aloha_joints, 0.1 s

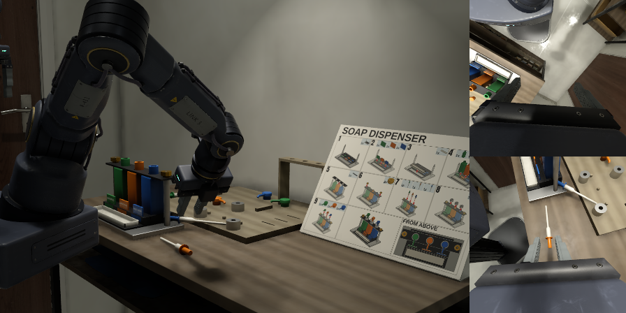R joints -45 -45 -96 123 -26 50 86, 231 -391 893, 38 50 -78, 78 -62 -2, 30. L joints -25 -8 -8 110 -20 84 20, 310 229 1124, 0 0 -100, 0 100 0, 110. Torso joints 518. Base. Camera -790 -903 1192, 92 37 -16, 37 -93 0
[-0.431, -0.138, -0.148, 1.915, -0.356, 1.474, 0.341, 1.00, -0.782, -0.783, -1.671, 2.144, -0.451, 0.878, 1.507, 0.27, 0.518, 0.000, 0.000, 0.000]

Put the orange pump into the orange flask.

[-0.431, -0.138, -0.147, 1.915, -0.357, 1.474, 0.342, 1.00, -0.819, -0.904, -1.793, 2.058, -0.523, 0.909, 1.407, 0.27, 0.519, 0.000, 0.000, 0.001]
